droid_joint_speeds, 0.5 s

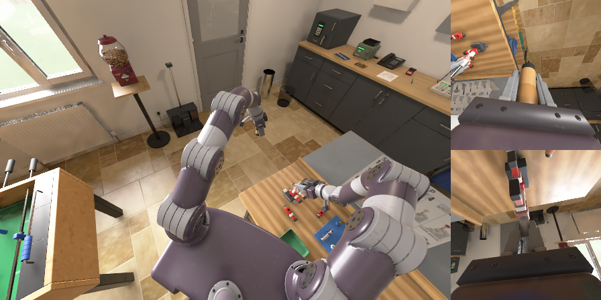R joints 16 56 23 91 -84 -38 16, 503 -169 166, 35 54 -76, -83 56 1, 18. L joints 0 53 5 66 23 45 -69, 632 124 327, 21 -28 -94, 81 59 0, 31. Torso joints 941. Base. Camera 10 33 959, 53 27 -80, 44 -90 0

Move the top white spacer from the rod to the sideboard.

[0.00, -0.35, -0.09, 0.29, -0.19, 0.01, 0.24, 1.00, 0.00, -0.01, 0.00, 0.01, 0.00, -0.01, 0.00, 0.77, 0.000, 0.000, 0.000, 0.000]
